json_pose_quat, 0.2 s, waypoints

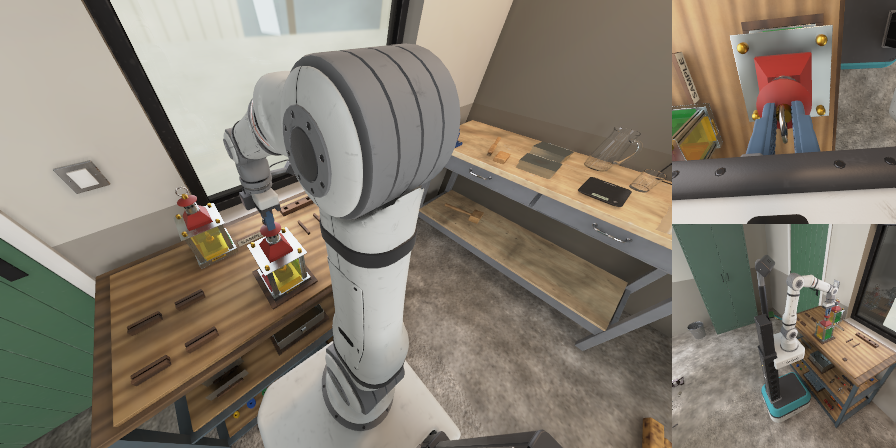R 459 15 281, 0 0 -100, -100 -5 0, 14. Base. Camera -8 105 707, 60 -39 -70, -55 -83 0
{"arm": {"position": [0.459, 0.015, 0.281], "rotation": [0.001, -0.724, 0.690, -0.001], "gripper": 0.014}, "base": [0.000, 0.000, 0.000]}

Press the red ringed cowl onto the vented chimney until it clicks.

{"arm": {"position": [0.459, 0.015, 0.280], "rotation": [0.000, -0.724, 0.690, 0.001], "gripper": 0.026}, "base": [0.000, 0.000, -0.001]}
